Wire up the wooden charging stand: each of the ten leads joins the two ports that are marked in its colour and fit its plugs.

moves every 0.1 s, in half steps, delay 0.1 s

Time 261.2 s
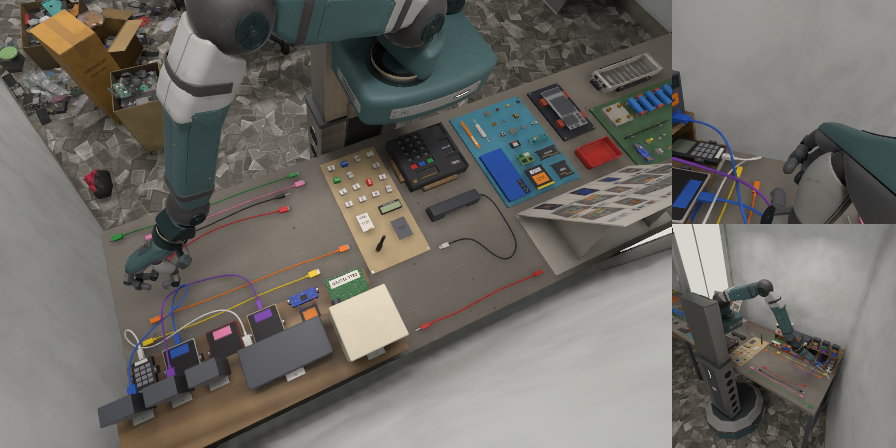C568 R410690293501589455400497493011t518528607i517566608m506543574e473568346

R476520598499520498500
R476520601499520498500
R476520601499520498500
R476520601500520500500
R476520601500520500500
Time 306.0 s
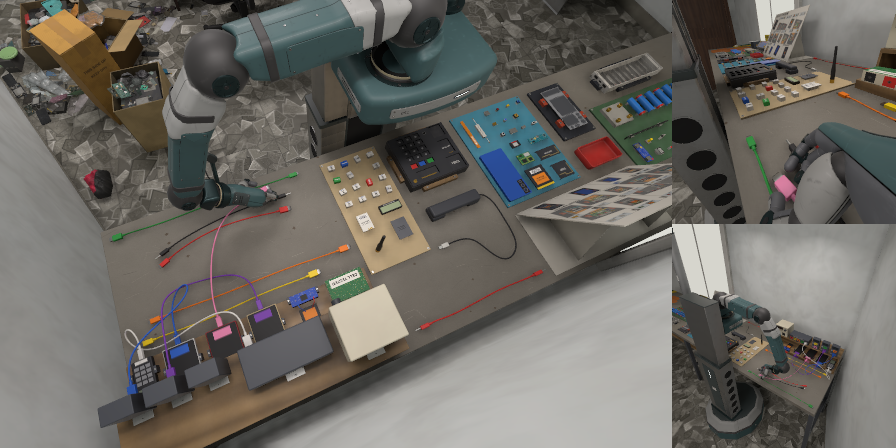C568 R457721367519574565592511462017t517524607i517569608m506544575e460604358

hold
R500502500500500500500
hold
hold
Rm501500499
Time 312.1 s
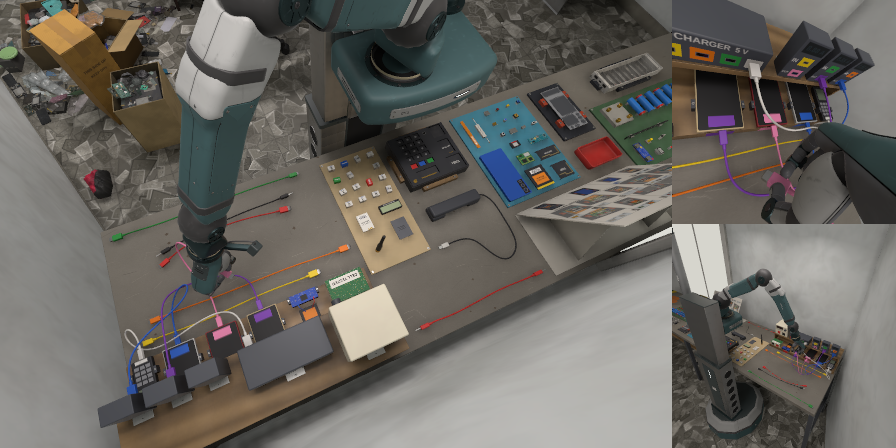C568 R445690295510595529446530421004t520532607i518558609m507545563e486557339

R485492466478530504500
R486494465477528502500
R485496464477528502500
R488498464474528502500t500513493i503487492
R490498463474526502500t499511494i502488493
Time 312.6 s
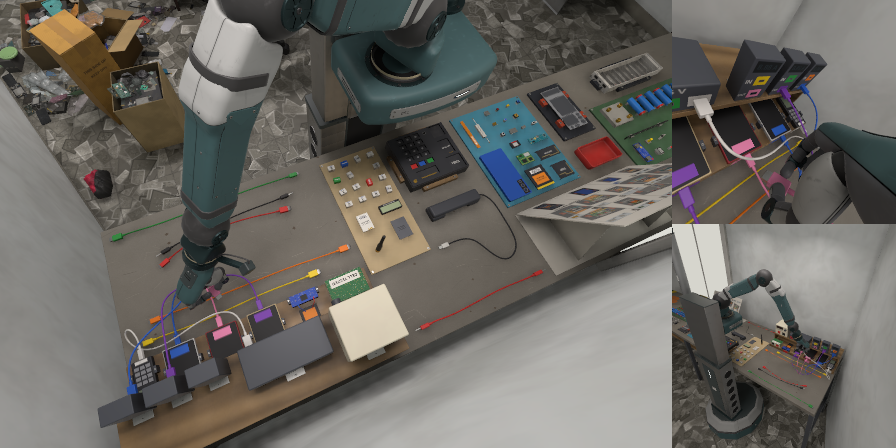C568 R441688285512599505426512434004t520532607i519558609m507545563e487559338

R490500463473526500500t499513493i502487492
R491504462474526499500t500511494i502488493
R494506462473524498500t500513493i503487492
R496508461472524499500t500515492i503485491
R497510460470522497500t500517490i502483489
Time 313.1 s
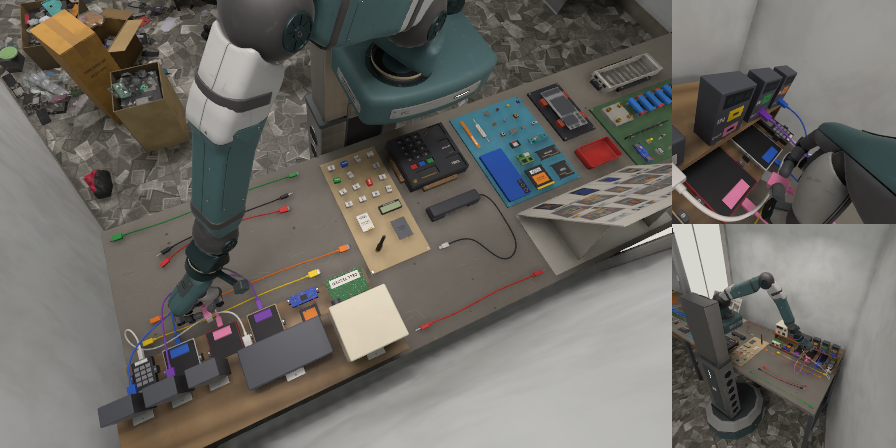C568 R438689273511597477412499452004t520532607i521558609m507545563e486564334

R500512453470520497500t501519488i502481487
R502516446472516496500t501517490i502483489
R507518442479508496500t501519488i503481487
R510516447488502497500t501517490i503483489
R509510468t500514492i502487492m500501499
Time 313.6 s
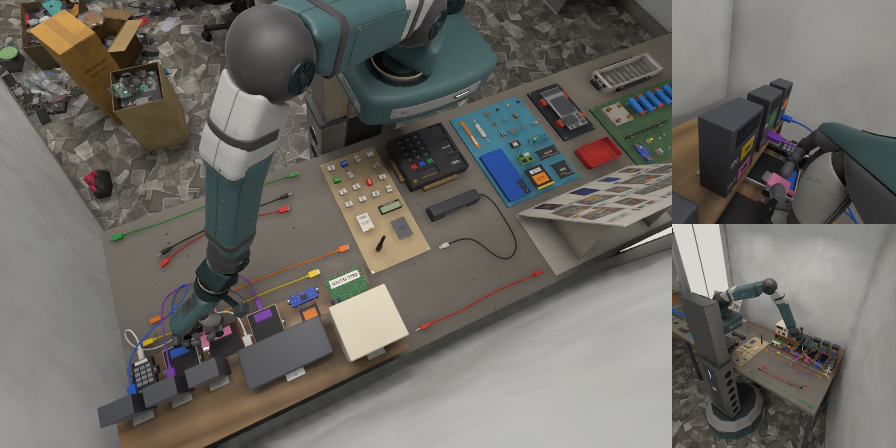C568 R439693258511589456407494464004t519532607i519558609m507545563e487573328

Rt500512493i501489493
hold
Rm500500501
hold
hold
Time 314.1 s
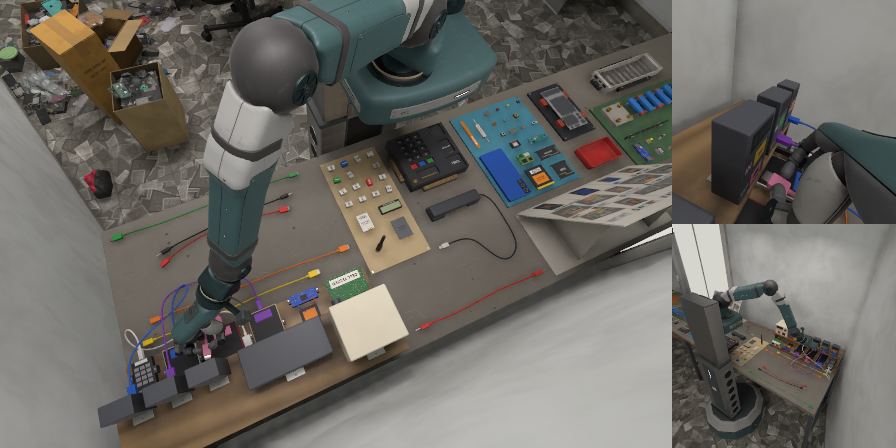C568 R440694257511589455407493464005t519532607i518558609m507546563e487574328

hold
R500500497506498498500
R501498494511496494500
R500498493514496492500
R500498493514496492500
R501498494511498494500
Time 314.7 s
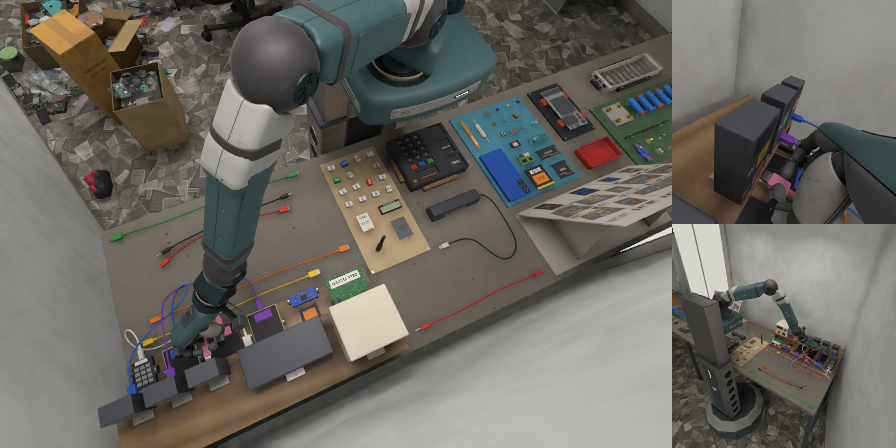C568 R440694256516592463408500461005t519532607i518558609m507546563e488574328

R502498496506498495500
R502498499505498496500
hold
R500500500500500500500
hold
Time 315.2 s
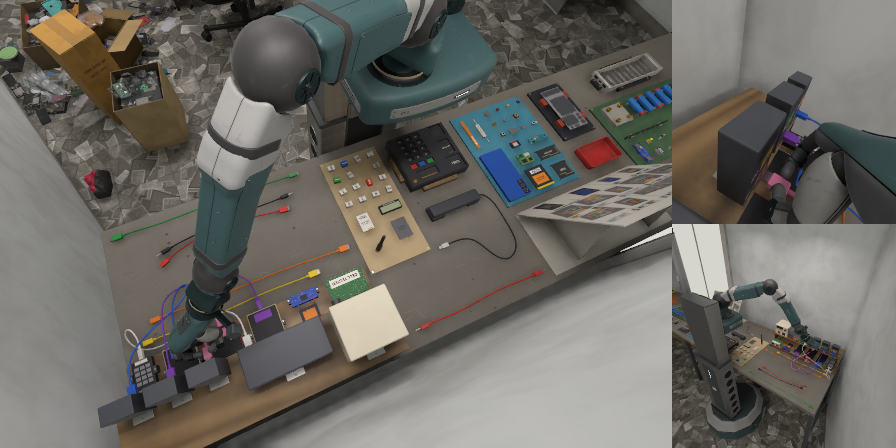C568 R440693256519593468408505460005t519532607i518558609m507546563e488573327

R500500500
R500500497
R501500494
R504500495
R504500495
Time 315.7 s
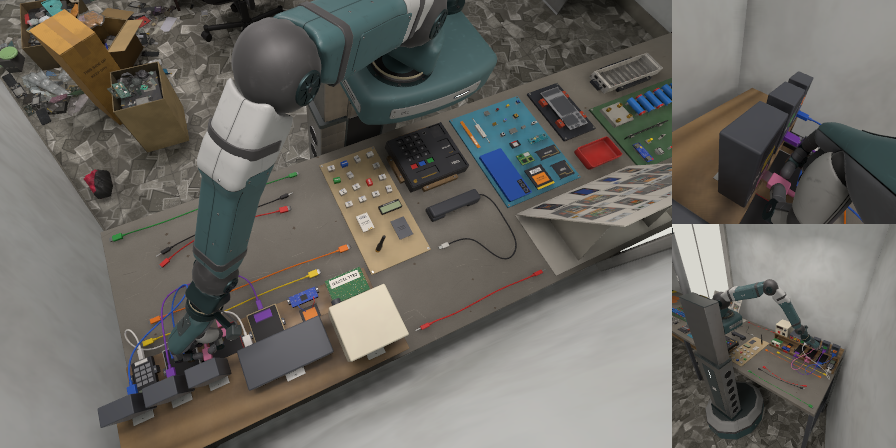C568 R441694255519593468409505460005t519532607i518558609m507546563e488574327

R504500495500500500500
R502502493t501513493i503487493
R501502492t501515491i503485491
R504500492500500500500t502517490i503483489
R504500495t503519489i500481487
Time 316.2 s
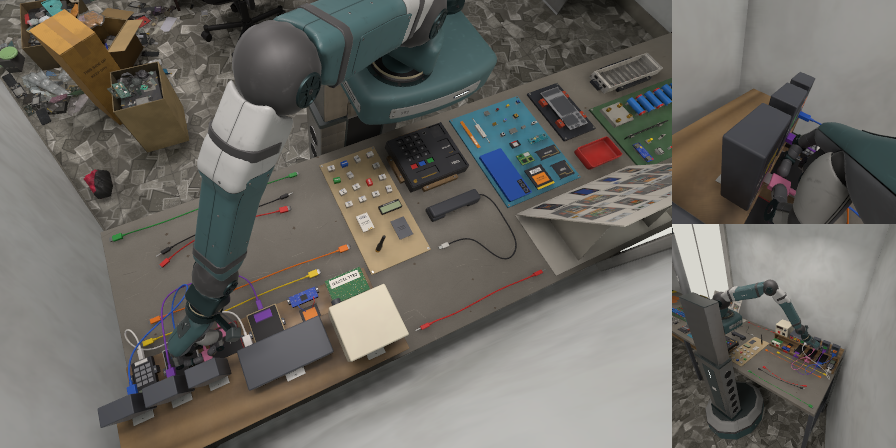C568 R441694254520592468409506460004t518533607i521558609m507546563e488574327

Rt504521487i502479485
Rt504524484i504478483
Ri504478484
R500500497
hold
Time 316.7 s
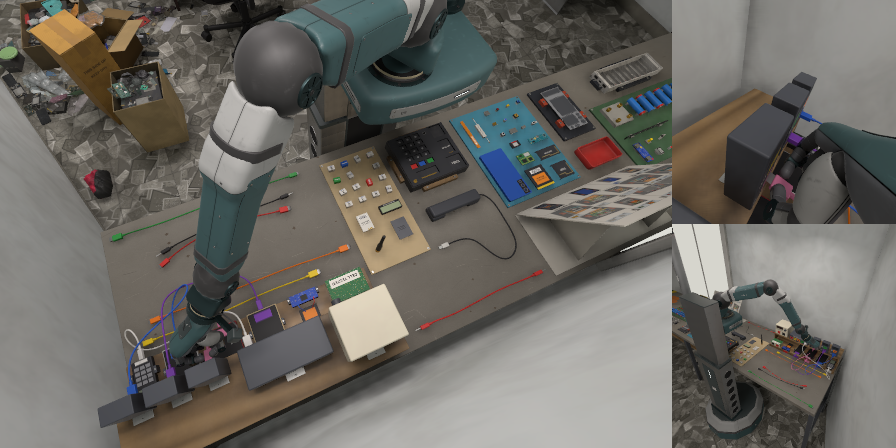C568 R441694254520592468409506460005t519532608i519558609m507546563e488574327

hold
R496498515500502500500
R492496533501504502500
R494494555t503523485i504480486
R497490570504502505500t502519488i503483489m500500499
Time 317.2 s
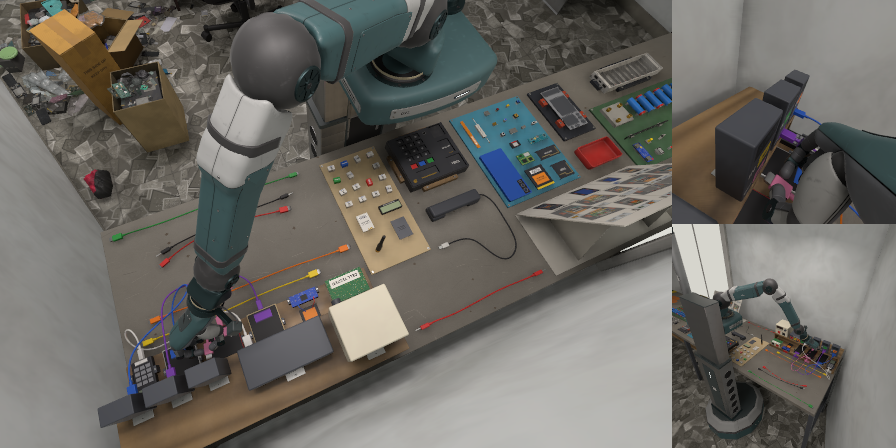C568 R440693260519593468408505462005t519532608i519558609m507546563e487571329

R507486582506498505500t502515490i502487492m500500498
R518486591510494507500t502513491i502488493
R526494595512492509500m499500500
R534506592512490509500t502515491i500485490m500500501
R539520586512488509500t502517490i503484489
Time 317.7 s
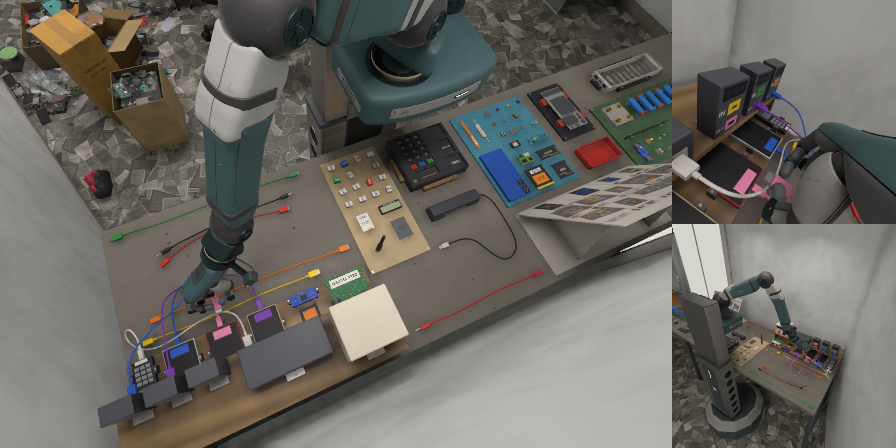C568 R445691285513596476410501457004t521532607i518558609m506546562e486560337

R544534579512486509500t501520488i504482487
R546540578512486509500t501519489i504482488
R548542577512488506500t500515492i503486491m500500499
R549544576512488506500t500512494i502489493
R548546574510488507500
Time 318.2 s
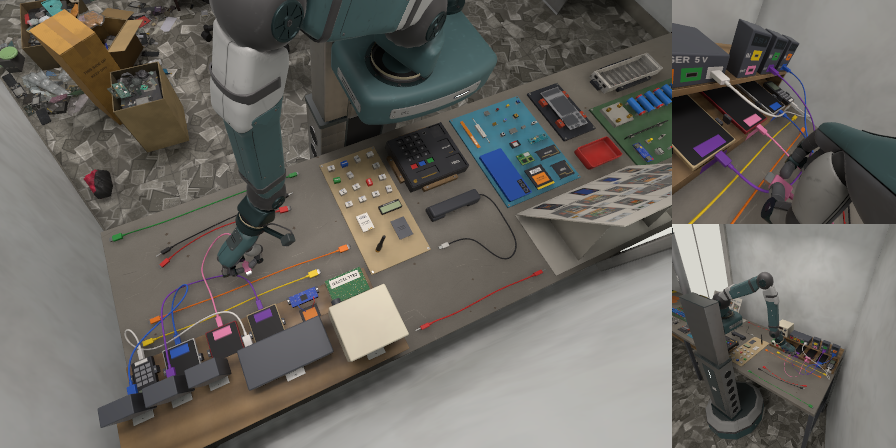C568 R458702306508599488416500446005t520532607i518558609m507546561e483563338

R543552568510488507500m500500501
R538558557510486507500
R528560541509488506500
R519558526508490504500
R510548513
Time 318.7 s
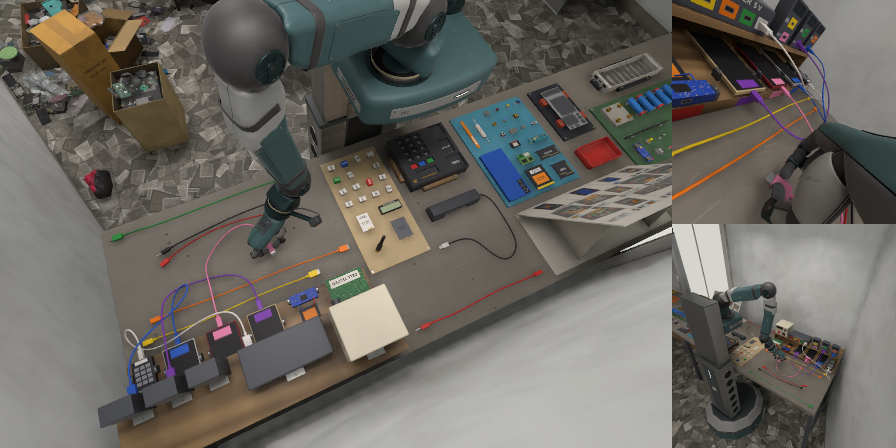C568 R467717320503600497422500437005t520532607i518558609m507546562e478577336

R504536505
R501518502
R500506500500500500500t500513493i503488493
Rt500515491i503486492
Rt500518489i503484490
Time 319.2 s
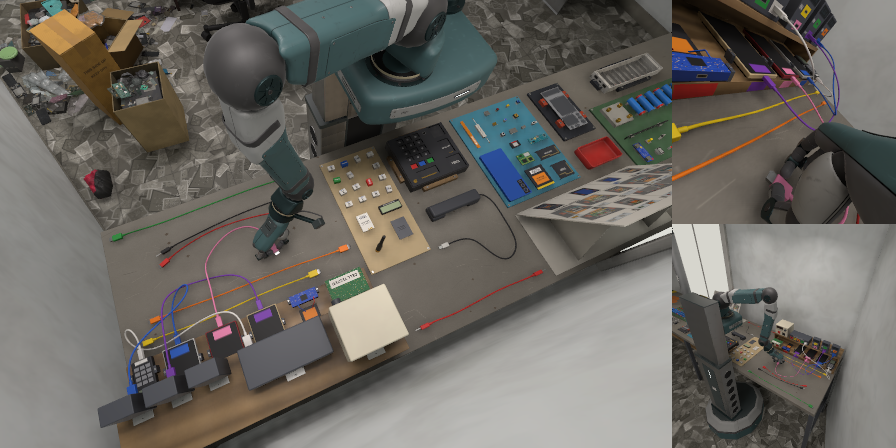C568 R467721321502600497423500437005t520532607i521558608m507546562e477582335

Rt501520488i501482488
Rt502522487i504480487
Rt501514492i502486492
Rt500503499i501497499
Rt500498500i500502500
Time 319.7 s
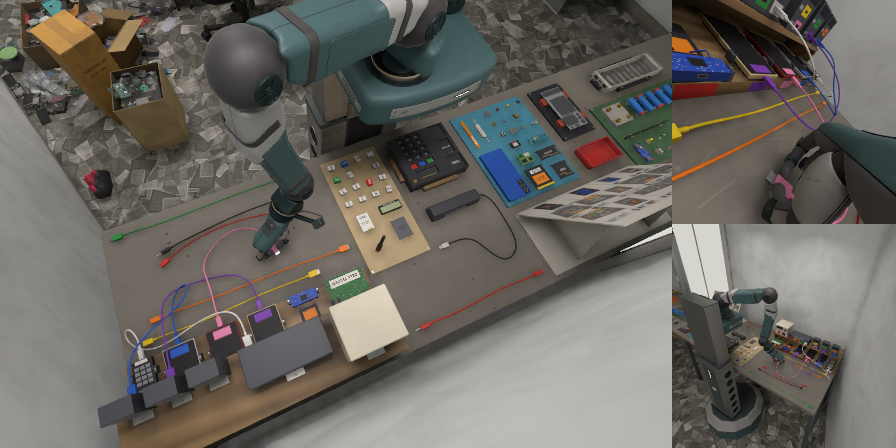C568 R467721321502600497423500437004t519533607i524558609m507546562e477582335

Rt501495502i495504500
Rt500492501i497508500m500499502
Rt499493500i498510499m500498506
Rt498498498i498506499m500498507
Ri499502500m500499507
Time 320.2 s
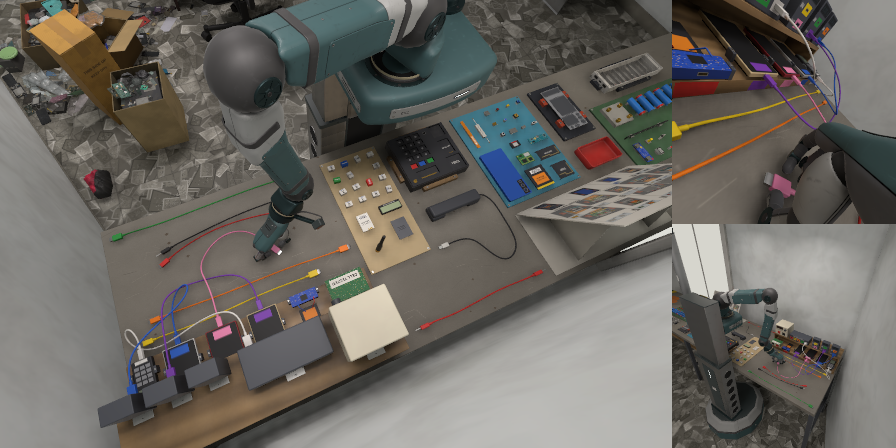C568 R467722321502600497423500437016t518525607i518568608m507544567e477582335

Rm500500506
Ri500499500
Rt500501500m500500503
hold
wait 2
R501500502504492505500
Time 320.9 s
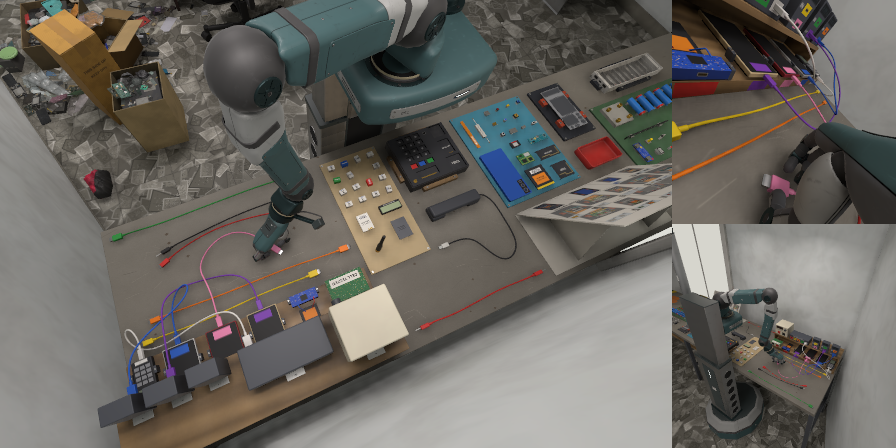C568 R467722321502600497423500437014t518527606i517567608m507543574e477582335

R501500502506484508500
R501502502510480510500
R501502502511478512500
R501502502510478513500
R501500502510478513500
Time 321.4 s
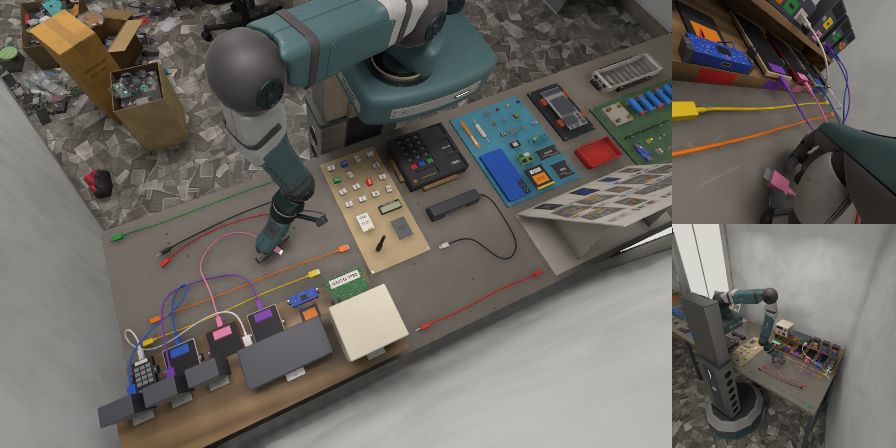C568 R467722322492600505435499424014t518527606i517567608m507543574e477583334

R501500502510480510500
R500502500509484508500
R500502500506486508500
R501500502505490506500
R501500502502494503500
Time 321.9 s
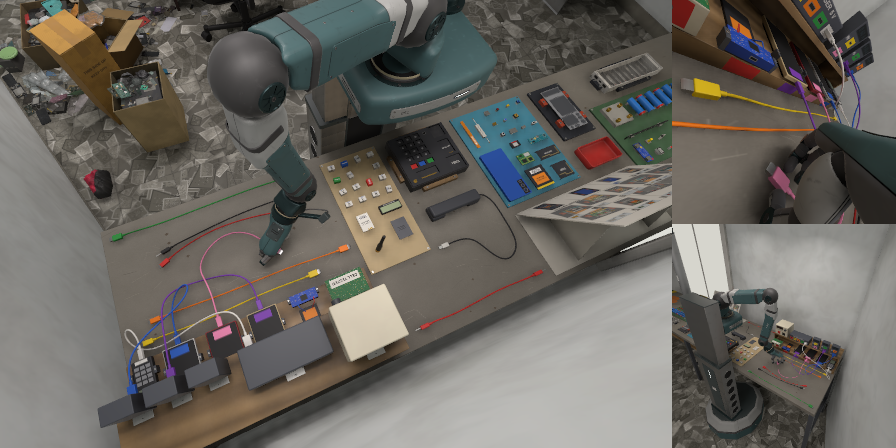C568 R467722322483598511448500415014t518527606i517567608m507543574e478583333

hold
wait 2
Rt500504500i500495500
hold
Rt500504500
Ri501495500
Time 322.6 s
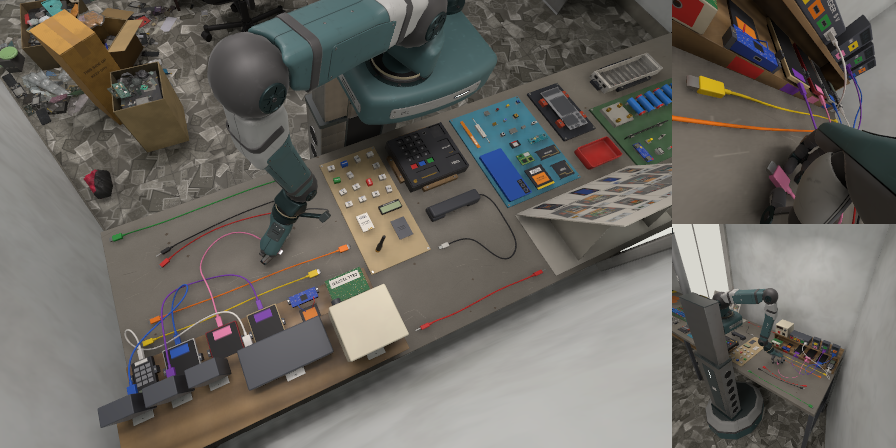C568 R467722322482598511448500414009t518530606i518563608m507543574e478583333

Rt500502500i501495500
Rt500498500i501495500
Rt500498500i500499500
Rt500501499i500499499m500500499
Rt500505498i500497498m500500497
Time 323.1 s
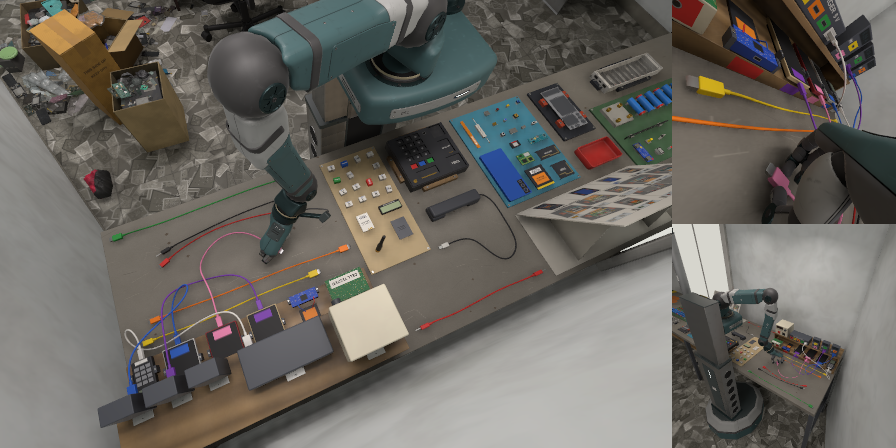C568 R467722322482598511448500414007t518530606i518559608m507543574e478583333

Ri501496497
Rm500500497
Rt500505498i501494497m500500497
R500500500498506497500m500500497
R500498500492518489500i501493497m500500497
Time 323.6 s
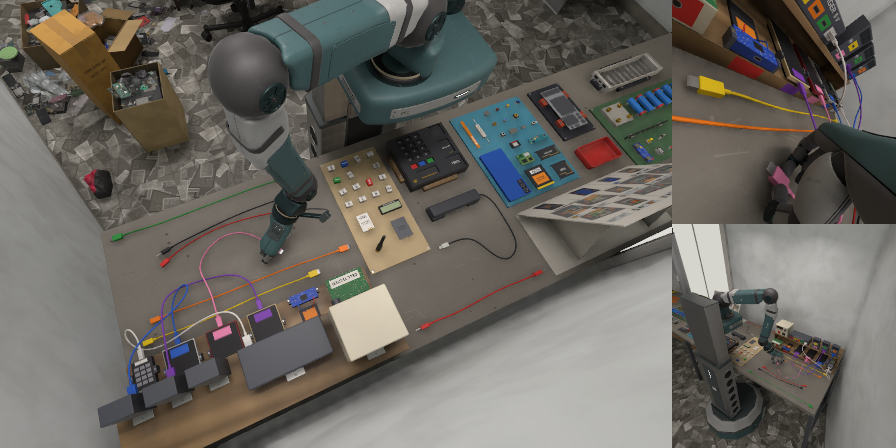C568 R467722322483598510447500415004t518533606i518560608m507543569e478583333

R498498501488526484500m500500497
R498500501488530484500
R500500500485530484500m500500497
R500500500485530484500
R500502503484530485500
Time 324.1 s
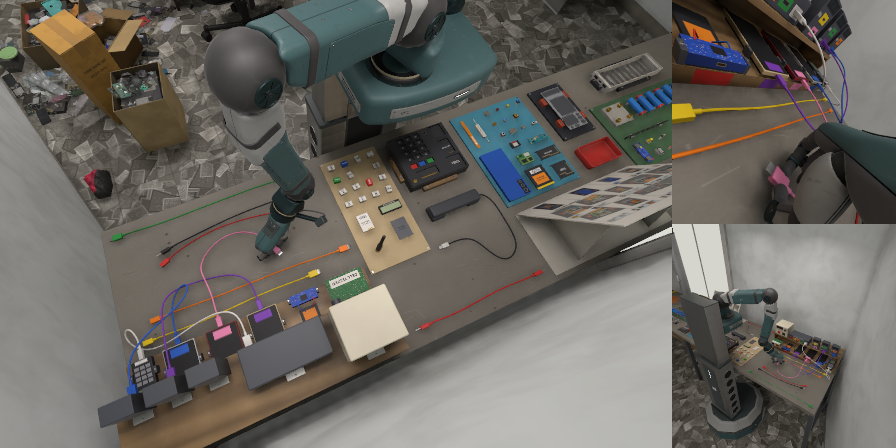C568 R468722322500600500426500433004t518533606i518560608m507544565e476582335

R500500503483532488500m500501498
R500500503482530489500
R500502500482530489500
R500502500479530488500
R501502502480530490500
